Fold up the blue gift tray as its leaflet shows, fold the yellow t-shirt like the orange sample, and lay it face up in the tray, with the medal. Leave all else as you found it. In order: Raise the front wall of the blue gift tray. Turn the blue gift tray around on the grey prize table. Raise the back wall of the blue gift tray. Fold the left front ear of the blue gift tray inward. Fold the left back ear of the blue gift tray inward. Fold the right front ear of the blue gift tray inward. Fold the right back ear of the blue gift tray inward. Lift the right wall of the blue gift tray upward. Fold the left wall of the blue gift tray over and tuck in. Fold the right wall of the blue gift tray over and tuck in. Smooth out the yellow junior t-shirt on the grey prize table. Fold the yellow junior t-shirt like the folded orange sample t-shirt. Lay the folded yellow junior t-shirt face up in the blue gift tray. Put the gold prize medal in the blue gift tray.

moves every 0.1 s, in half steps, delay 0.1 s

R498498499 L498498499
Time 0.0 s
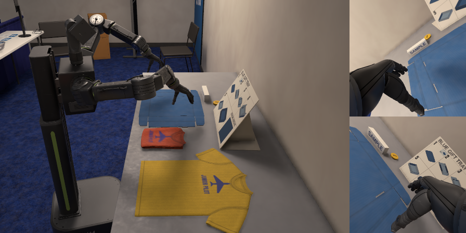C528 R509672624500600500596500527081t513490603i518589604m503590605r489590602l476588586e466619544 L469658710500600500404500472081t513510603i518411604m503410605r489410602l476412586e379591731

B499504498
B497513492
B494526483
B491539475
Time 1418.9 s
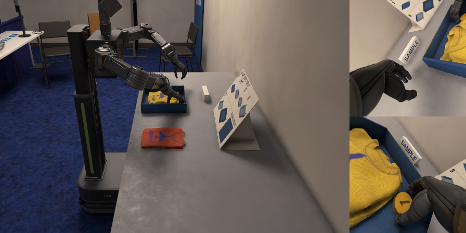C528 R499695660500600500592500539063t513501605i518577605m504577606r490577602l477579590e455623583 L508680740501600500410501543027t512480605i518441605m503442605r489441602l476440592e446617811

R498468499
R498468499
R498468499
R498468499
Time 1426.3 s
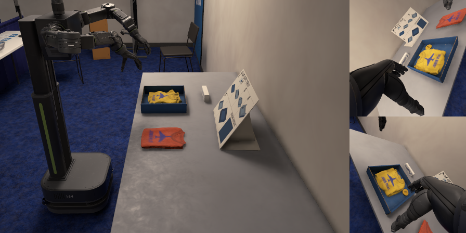C528 R438636655500600500590500544081t513490603i518587605m504589606r490590602l476588586e385580577 L445636737500600500410500544081t512510603i518411604m503410606r489410603l477412586e383582810

R512514502498504499500t500505501i500495500m500495499r500494500l500496502
R522528505497506497500t500510501i500489500m500489499r500488500l500492504
R530540507494510498500t500513501i500490500m500489500r500487500l500492504
R535542508494510498500t500505500i500494499m500494500r500494500l500494503
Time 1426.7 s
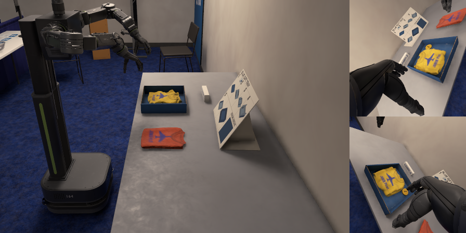C528 R442640655501600498591500541066t513499605i518576606m504580605r490579602l476581589e388582579 L445636737500600500410500544081t512510603i518411604m503410606r489410603l477412586e383582810

R536544507494510498500t500504500i500500499m500495500r500496500l500498501
R536544507494510498500t500503500i500499500m500499500l501497501
R533542507494510498500t500509500i500496500m500497500
R533542507495510496500t500502500i500498500m500499500
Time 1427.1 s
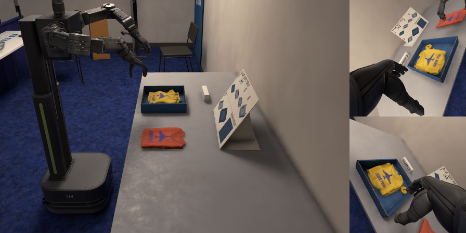C528 R449648657501600495594501535058t513505605i518574605m504576605r490575602l477577591e395585584 L445636737500600500410500544081t512510603i518411604m503410606r489410603l477412586e383582810

R533542507495510496500t500499500i500501500
R536542507495510496500i500502500e533516532
R536544507494510498500i500501500
R536544507494510498500
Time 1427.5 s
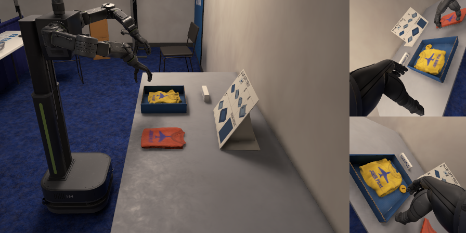C528 R455656658502600492596501529058t513504605i518575605m504575605r490575602l477576591e400588589 L445636737500600500410500544081t512510603i518411604m503410606r489410603l477412586e383582810

R535542508494510498500
R535542508495512496500
R536540507495512496500
R537540505494514498500
